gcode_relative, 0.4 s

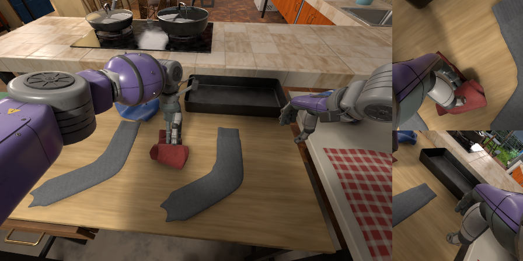R 479 -259 952, 0 0 -100, 98 19 0, 50, tips 15 15 124, 21 79 125, 4 80 125, -13 80 122. L 520 70 846, -81 0 -58, -58 0 81, 22, tips 15 -29 125, 21 -66 126, 4 -65 125, -13 -66 121. Base. Head 0 49. Camera 167 0 1304, 66 0 -75, 0 -100 0

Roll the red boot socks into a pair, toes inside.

T1 G91 G1 X0.0 Y0.0 Z0.0 A0.0 B0.0 C0.0 S49.6
T2 G91 G1 X12.7 Y-0.1 Z5.6 A0.1 B-6.0 C-0.5 S21.8
